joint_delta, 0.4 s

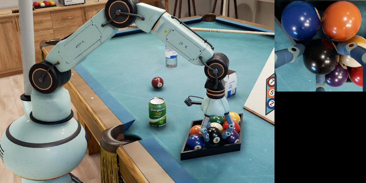R joints 41 40 80 6 54 -60, 431 -389 63, 0 -1 -100, 96 26 0, 57, tips 0 -37 146, 33 19 146, -30 18 146. Torso joints 269. Base. Camera -173 -1098 664, 37 83 -42, 90 -43 -6

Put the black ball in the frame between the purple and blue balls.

R502501508508487493485t500520493i476484490m522486490
